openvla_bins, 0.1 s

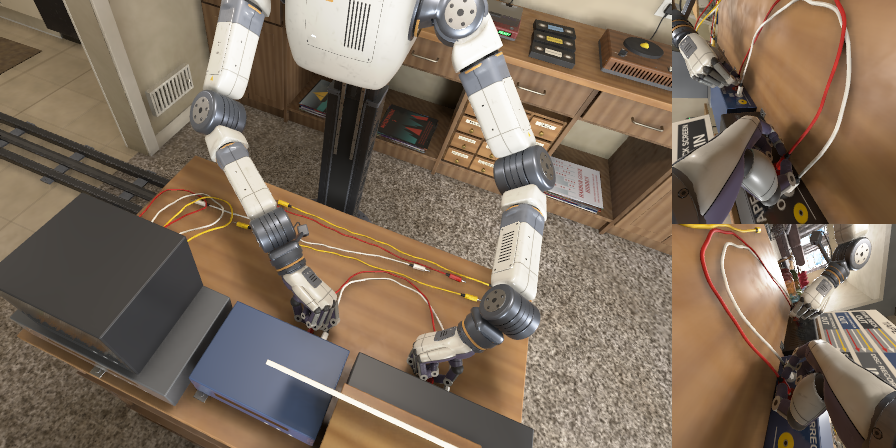R -46 215 772, -14 94 32, 92 24 -30, 2, tips 19 34 106, 19 56 108, 7 45 62, -10 43 55, -22 42 51. L 181 307 734, -8 95 30, 92 19 -36, 2, tips 18 -34 107, 19 -56 108, 6 -45 63, -10 -43 56, -22 -42 51. Camera 1572, 10 -60 -79

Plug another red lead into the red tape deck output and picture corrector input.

128 128 128 128 128 128 0 128 129 128 128 127 127 128 128 128 128 128 128 128 128 128 128 128 128 128 128 128 0 128 128 128 128 128 128 128 128 128 128 128 128 128 128 128
